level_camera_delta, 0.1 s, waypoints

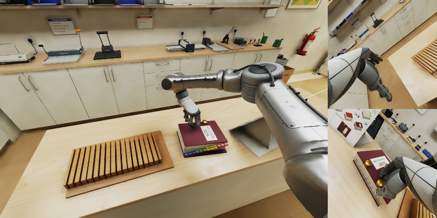R 143 506 533, 0 100 0, 61 0 -79, 32, tips 15 26 134, 26 75 135, 7 75 135, -11 43 71. L -565 210 176, 0 100 0, 21 0 -98, 104, tips 9 10 133, 25 -112 135, 6 -113 135, -11 -113 131. Base. Head -12 38. Camera 588, 0 62 79, 100 0 0

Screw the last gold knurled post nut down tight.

R500500500500500500500t500500500i500500500m500500500r500501499 L500500501500500500500 B500500500 E497500
